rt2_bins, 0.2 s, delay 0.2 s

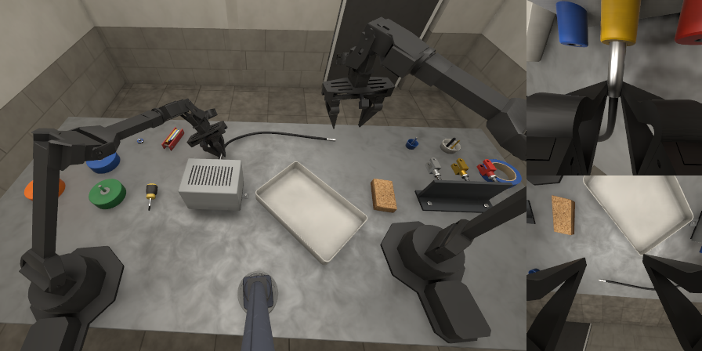R 336 -255 1132, -7 -3 -100, 0 100 -3, 66. L 456 98 907, -25 -46 -85, 10 86 -50, 12. Camera -88 -6 1518, 58 -5 -81, -8 -100 0

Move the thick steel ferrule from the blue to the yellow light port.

0 128 128 128 128 128 128 0 126 128 128 128 128 129 246
